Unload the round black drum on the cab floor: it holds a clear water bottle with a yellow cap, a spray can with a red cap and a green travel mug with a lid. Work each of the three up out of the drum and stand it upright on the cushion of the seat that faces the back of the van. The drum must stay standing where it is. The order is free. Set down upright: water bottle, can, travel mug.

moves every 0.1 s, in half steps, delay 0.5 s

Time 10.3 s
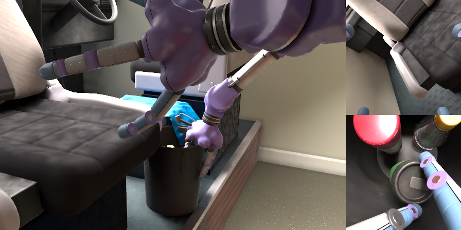C517 R520639533472596509589522540003t500527661i564484692m495550692r457509691 L476524385418529549552502585195t500610679i610500679m500390679r390500679

Rr481497493
R500500500t500486493
Rt500490495
Rt500493497
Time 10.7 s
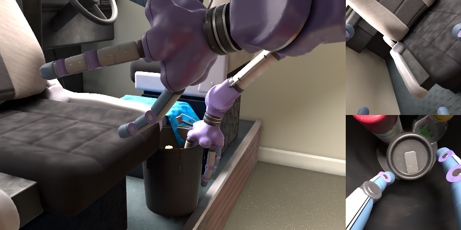C517 R522640533473596508589521539120t500444691i591498686m499583688r416504688 L476524385418529549552502585195t500610679i610500679m500390679r390500679

Rt500498500
Ri501500499
hold
hold
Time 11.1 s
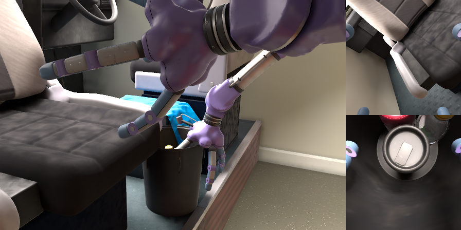C517 R522640533473596508589522539195t500394680i609500680m500609679r391500679 L476524385418529549552502585195t500610679i610500679m500390679r390500679

hold
hold
hold
hold
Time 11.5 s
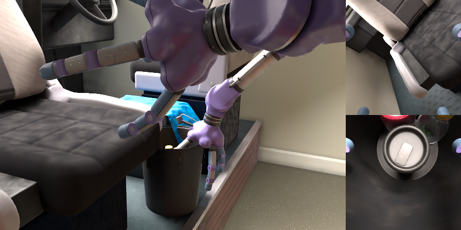C517 R522640533473596508589522539195t500390679i609500679m500610679r391500679 L476524385418529549552502585195t500610679i610500679m500390679r390500679

hold
hold
hold
hold
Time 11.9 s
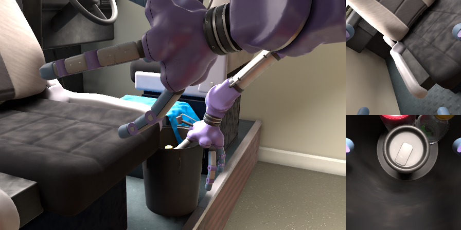C517 R522640533473596508589522539195t500390679i610500679m500610679r391500679 L476524385418529549552502585195t500610679i610500679m500390679r390500679

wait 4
R498490501
R500480500
R502472499
R500464500
R500450500
R502438499
R500426500
R498418501
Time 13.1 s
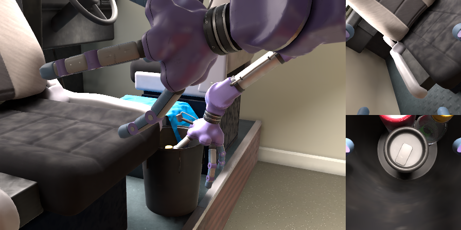C517 R522637533473596507590522539195t500390679i610500679m500610679r391500679 L476524385418529549552502585195t500610679i610500679m500390679r390500679

R503426501501490497500
R506444501504478495500
R509468503505470492500
R511484502505468492500
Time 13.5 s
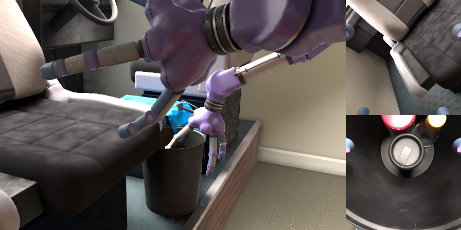C517 R522626533473596508589522539195t500390679i610500679m500610679r391500679 L476524385418529549552502585195t500610679i610500679m500390679r390500679

R511492502505468492500
R510496501505468492500
R510496501505468492500
R511496502505468492500
